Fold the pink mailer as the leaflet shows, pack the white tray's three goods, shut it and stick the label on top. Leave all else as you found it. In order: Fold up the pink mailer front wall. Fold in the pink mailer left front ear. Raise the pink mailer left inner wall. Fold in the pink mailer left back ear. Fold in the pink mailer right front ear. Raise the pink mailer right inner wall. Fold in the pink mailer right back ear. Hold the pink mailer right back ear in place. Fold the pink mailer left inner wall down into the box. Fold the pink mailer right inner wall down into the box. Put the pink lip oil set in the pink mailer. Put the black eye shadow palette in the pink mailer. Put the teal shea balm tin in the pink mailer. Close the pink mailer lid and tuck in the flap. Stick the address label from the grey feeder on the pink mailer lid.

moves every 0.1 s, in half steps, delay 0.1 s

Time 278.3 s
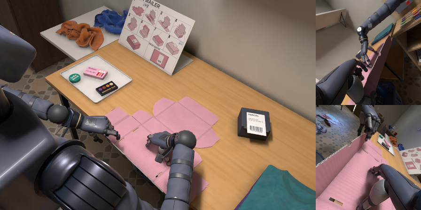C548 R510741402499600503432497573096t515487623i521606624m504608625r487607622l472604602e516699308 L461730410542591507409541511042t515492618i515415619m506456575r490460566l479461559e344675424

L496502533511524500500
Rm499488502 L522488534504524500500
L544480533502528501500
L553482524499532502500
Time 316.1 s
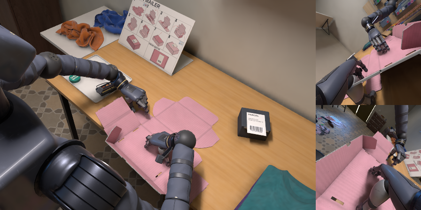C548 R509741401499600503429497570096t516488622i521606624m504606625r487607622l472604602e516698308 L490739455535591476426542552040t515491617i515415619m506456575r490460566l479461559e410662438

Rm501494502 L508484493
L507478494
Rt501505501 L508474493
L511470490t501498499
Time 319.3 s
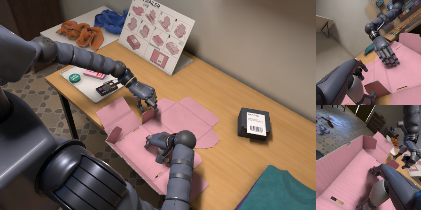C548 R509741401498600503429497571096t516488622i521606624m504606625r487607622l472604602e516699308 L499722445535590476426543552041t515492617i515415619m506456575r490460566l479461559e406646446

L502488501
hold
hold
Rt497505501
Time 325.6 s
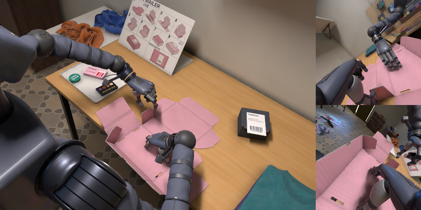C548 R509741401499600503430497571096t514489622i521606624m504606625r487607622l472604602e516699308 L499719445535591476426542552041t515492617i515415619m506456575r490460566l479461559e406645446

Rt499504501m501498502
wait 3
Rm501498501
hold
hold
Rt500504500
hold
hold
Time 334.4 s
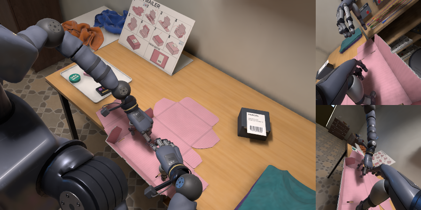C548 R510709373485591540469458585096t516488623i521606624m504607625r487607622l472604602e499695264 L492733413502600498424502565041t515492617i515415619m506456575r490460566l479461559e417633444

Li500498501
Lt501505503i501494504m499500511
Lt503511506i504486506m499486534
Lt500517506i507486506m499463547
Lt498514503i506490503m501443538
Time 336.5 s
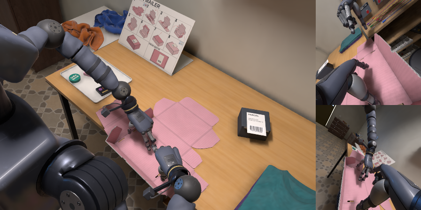C548 R508712371488591540469458585058t516498624i516598625m506544575r490540566l479539560e495694261 L492736414502600498424502565096t515513623i523398625m507394625r490460566l479461559e417636444

R476534465500508489500t500509495i500487493 L498530499e490536498
R475534467502508490500t500505496i500492495 L500518500e492526499
R475534467502510490500t500510498i500493502m500500498r500500499l500500499 L499514502
R478536470500510489500t499501497i499502501m500500499r500501500l500501500 L500514500
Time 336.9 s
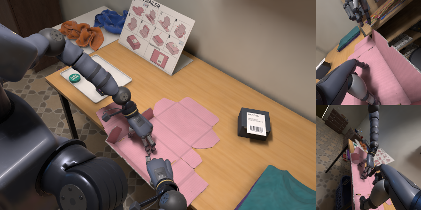C548 R504718365496591542471459587042t516508620i516586621m506544575r490540566l479539560e485691254 L492741413502600498424503565096t515513623i523398625m507394625r490460566l479461559e416641443

R483540475500510489500t500503498i500495498l500501500 L500518500
R491542487500508491500t500510498i501486495m500500498r500500498l500500498e449492490 L497520501
R497540501501508494500t501520497i502478494m500500497r500500497l500500497e464504506 L497520501t500498501i501496499
R508538517500506496500t500495500i500505499m500500501r500500501l500499501e481516518 Lm499498501
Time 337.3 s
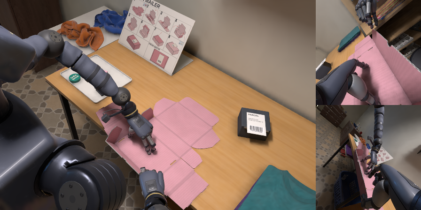C548 R501726360506590542474461588029t515517618i516577620m506544573r490540565l479539558e473687249 L492741413503600498424504565096t515514622i523398625m507395624r490460566l479461559e416642443

R517536532501506498500t500495500i499507501m500500501r500500501l500500501 Lt500497501i501496498
R526518540500498500500t500495493i500505489m500500503r500500502l500500502 Li500499499
R534488542500486500500t499495495i499504495r500500501 Lt499497501
R532472545500474500500t498492501i500508501m500500501
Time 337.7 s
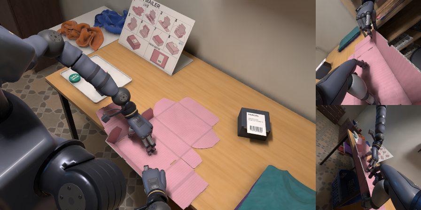C548 R506731368507590543472460588029t516516613i516576612m506544574r490540566l478539559e477693257 L492741413503600498424504565096t515513623i524394624m507394625r490460566l479461559e416642443

R522470549499468502500t499491504i499509506 Lt500496501
R506474551497464501500t501494504e588518553 Lm498497501
R486480551500462500500t499497502e572516554 Li500500501m498497502
R469484545500464500500t496501501e554514551
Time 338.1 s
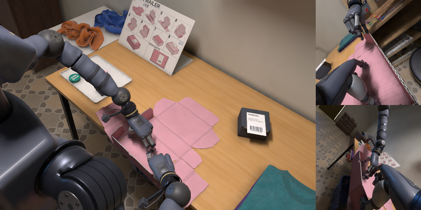C548 R506725378496590543450461578047t516503618i515585618m506544574r490540566l478539560e496697267 L492741413503600498424504565096t515514622i524394624m507395625r490460566l479461559e415642443

R454492539500468500500t497504500 Lt499495502
R447502531500476500500t499505499 Lm498497501
R444510523499486502500t501505499 Lm498496501
R448518514t501504499 Lm498496500
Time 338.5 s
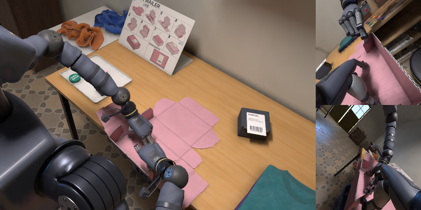C548 R494725384488591541437461567043t513507618i515585618m506544574r490540566l478539560e500700275 L492741413504600498424504565096t515513623i524394624m507395626r490460566l479461559e415643443

R456522504t502503499 Lt500495502
R487508501502506501500 Lm498496500
R534482507502516501500t502502500 Lt500495502m498496500
R561466501500526500500t502501500e495498491
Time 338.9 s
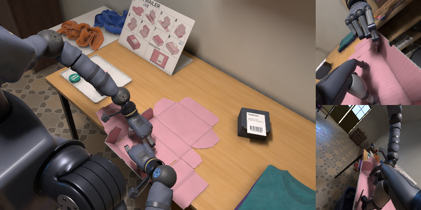C548 R492725385490590542441461570040t514510617i515585618m506544574r490540566l478539560e496701274 L492741413504600498424504565096t515512623i524394624m506394626r490460566l479461559e415642443

R560464483499532502500e481494474 Lm498496500
R547474469499536502500t501499500e463490459
R538486464500536500500t500498500e450488456
R537500462501534503500e445486458 Lt500494502
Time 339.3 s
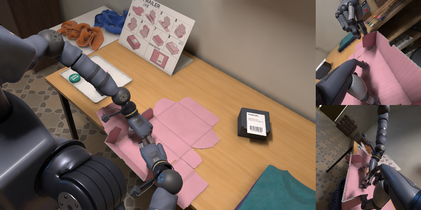C548 R501719380499590543458461582040t515510617i515585618m506544574r490540566l478539560e492699269 L492741413503600498424504565096t515513623i524394624m506392625r490460566l479461559e416642443

R538514460505532509500
R540524461509530515500
R541530462510530518500 Lm499500501
R542534460511528520500
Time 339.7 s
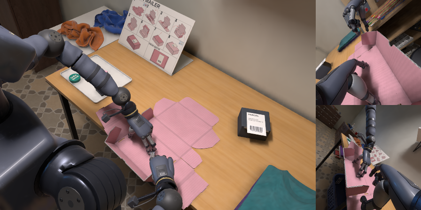C548 R511723371502588548485453587042t515508617i515585618m506544574r490540566l478539560e479694258 L492741414503600498424503565096t515513623i524394624m505390625r490460566l479461559e416642443

R541534457511528520500 Lm500502501
R541532457511528518500e456490487 Lt499494502
R540532459511528518500 Lm500503501
R542534460511528518500 Lt499493502m500504501
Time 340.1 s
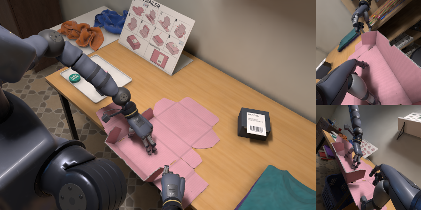C548 R519730361500583555511445583042t515508617i515585618m506544574r490540566l478539560e470692254 L492741414503600498424503565096t515513623i524394624m505391625r490460566l479461559e416642443

R542534460511528520500
R531526470509522515500 Lm501505501
R515514487504512506500 Lm501505502
Lt499492502m501506502
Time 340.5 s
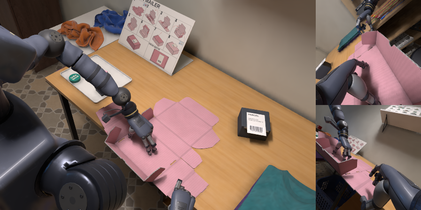C548 R525735355501580560529442576042t515508617i515585618m506544574r490540566l478539560e465692256 L492741413503600499424503565096t516513623i524394624m506391624r490460566l479461559e416642443

L496520500499502502500
Lm501507502
Lt498491503
Lm501508502
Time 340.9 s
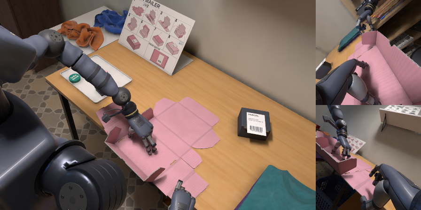C548 R525735355501580560529442576042t515508617i515585618m506544574r490540566l478539560e464692256 L492741414503600499424503565096t516514623i524394624m506391625r490460566l479461559e416642443

hold
R503502503 Lm501509502
Lt498491502
R503502503 Lm501510502
L496520500t497490503
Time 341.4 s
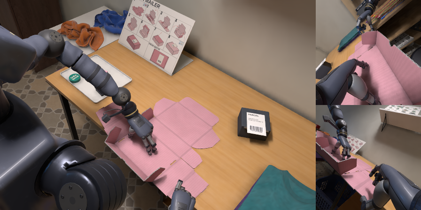C548 R525735355501580560529442576042t515508617i515585618m506544574r490540566l478539560e464692256 L492741414503600499424503565096t516513623i524394624m506391625r490460566l479461559e416642443

Lm501511503
Lt497489503
Lm501512503
R503504503 L496520500t497489503
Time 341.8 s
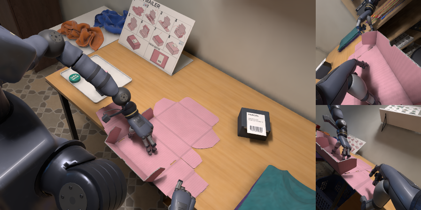C548 R525735355501580560529442576042t515508617i515585618m506544574r490540566l478539560e464692256 L492741414503600498424504565096t516513623i524394624m506391625r490460566l479461559e416642443

R506522507e512504503
R509540509e517510512 Lm501513502
R518538514e518516519 Lt497488503
R521522521e521518522 Lm501514502
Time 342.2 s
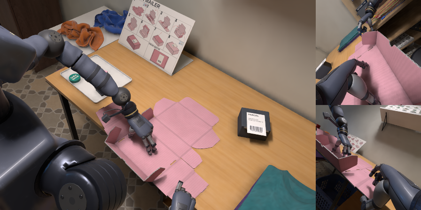C548 R526739356501580560529442576042t515508617i515585618m506544574r490540566l478539560e466693258 L492741413503600498424504564096t515513623i524394624m506392625r490460566l479461559e416642443

R526508525
R524496524
R514468517499498502500 Lm501514502
R502438510499496502500 Lt497487503
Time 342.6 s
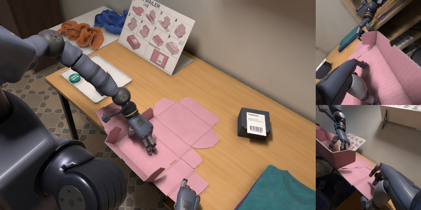C548 R531741360501580560529442576042t515508617i515585618m506544574r490540566l478539560e471697261 L492741413503600498424504564096t515513623i524394624m506393625r490460566l479461559e416642443

R492424512500490500500
R486424518500484500500
R480428524500478500500 Lm501509502
R475434531500476500500t500501501
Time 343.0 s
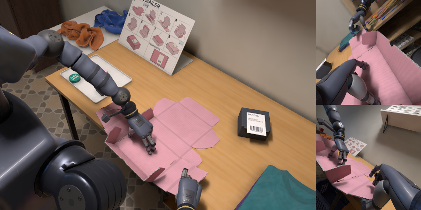C548 R528724363495580560522442579042t515507617i515585618m506544574r490540566l478539560e481691254 L492741414504600498424504564096t515512623i524394624m506397625r490460566l479461559e415642443

R470440537500472500500 Lm501508502
R463446543500466500500 Lm501507502
R461458544499462502500 Lm501506502
R462472545499462502500t501502499
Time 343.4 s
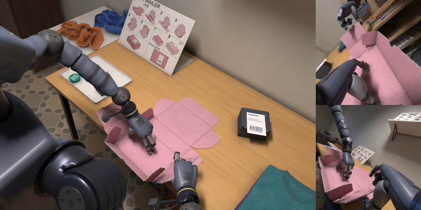C548 R520712371482580557503442582042t514507618i515585618m506544574r490540566l478539560e495690256 L492741414504600498424504564096t515512623i524394624m506397625r490460566l479461559e415642443

R462480545500464500500 Lt496488503m501505502
R461484544500466500500
R461488544499468502500 Lm501504502
R465492539499472502500
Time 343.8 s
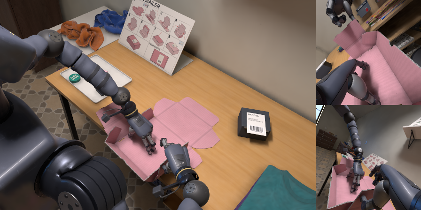C548 R511707380468580550481443580041t515508617i515585618m506544574r490540566l478539560e508692266 L492741414504600498424504564096t515512623i524394624m506396626r490460566l479461559e415642443

R480498526502482501500t500501500 Lm501503501
R499498508500492500500
R523486488497490492500 Lm501502501
R547470479495486487500
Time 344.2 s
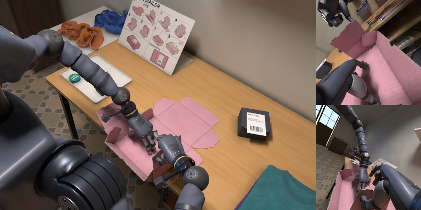C548 R507706383462581545471443577041t515509617i515585618m506544574r490540566l478539560e513692270 L492741414504600498424504564096t515512623i524394624m506396626r490460566l479461559e415642443

R567462488496488489500 Lm501501501
R580464503
R588476520 Lt496490502m501500501
R590490529t500499500
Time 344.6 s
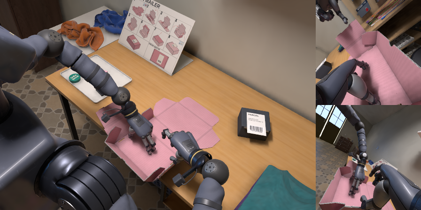C548 R522698381465584541462447576040t515509617i515585618m506544574r490540566l478539560e524687275 L492741414504600498423504564096t515511623i524394624m506396625r490460566l479461559e415642443

R580514532498500499500
R567538530498498495500 Lm502500501
R552564530498496490500 Lm501499501
R540586527497496488500
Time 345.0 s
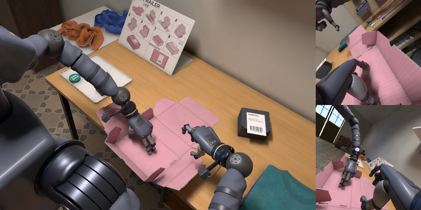C548 R537702388466585540460449576041t515508617i515585618m506544574r490540566l478539560e529687286 L492741414503600498423504564096t515512623i524394624m506396625r490460566l479461559e416642443

R534596526497496488500 Lm501498501
R532598526497496488500 Lt497491502
R532598526495496487500
R531590523497496488500 Lm501498501
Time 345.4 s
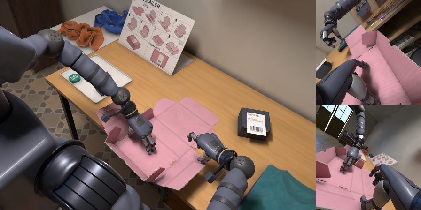C548 R545723393472589537453454575041t515508617i515585618m506544574r490540566l478539560e528690297 L492741414503600498423504564096t515511623i524394624m506395625r490460566l479461559e416642443

R522556514497496492500 Lm501497501
hold
R504504502 Lt496492502
Lm501496500
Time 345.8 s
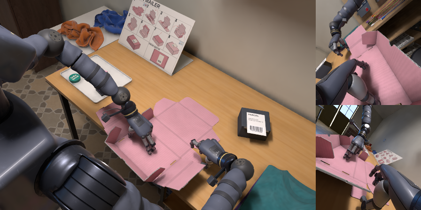C548 R548732395476591535449458575041t515508617i515585618m506544574r490540566l478539560e528690301 L492741414503600498423504564096t515511623i524394624m507395626r490460566l479461559e415642443

hold
R503504503
R500514504 Lt496493501m501495500
R499526506
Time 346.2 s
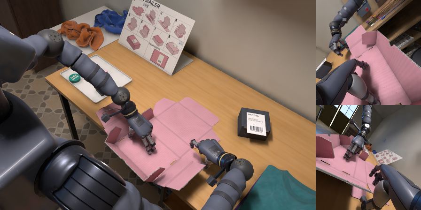C548 R548733395476591535449458575041t515508617i515585618m506544574r490540566l478539560e528691301 L492741414503600498423504564096t515511623i524394624m506395625r490460566l479461559e415642443

R498532505 Lt497494501
R497532507 Lm501495500
R495522511
R494508513 Lt497492502
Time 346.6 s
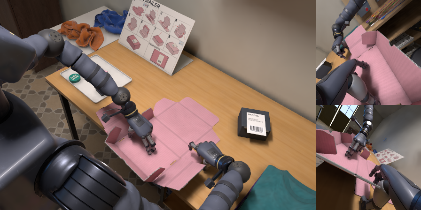C548 R547739396476591535449458575041t515508617i515585618m506544574r490540566l478539560e526692304 L492741414503600499424503564096t515512623i524394624m507393625r490460566l479461559e416642443

R492502512
R492500512 Lt497493501m500497500
R495492511
R496484509
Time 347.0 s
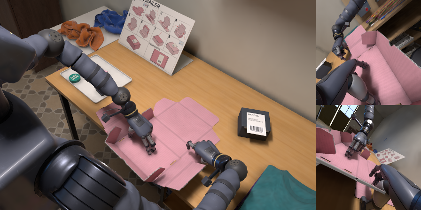C548 R545739398476591535449458575043t515507617i515585618m506544574r490540566l478539560e526692304 L492741414503600499424503564096t515512623i524394624m507393625r490460566l479461559e416642443

R496478509502500501500
R493476510t500504499 Lt497493502m500498501
R492472514 Lt497494501
R488470517t500505499
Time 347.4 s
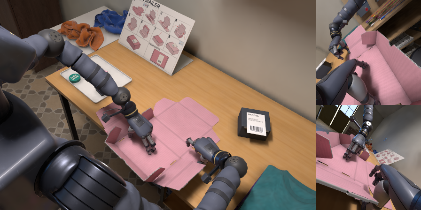C548 R544734399477591535448458575045t515505618i515585618m506544574r490540566l478539560e526692303 L492741414503600499424503565096t515512623i524394624m506393625r490460566l479461559e416642443

R481470522t500506499
R477472527 Lt498494501
R473478532t501507499
R471486535
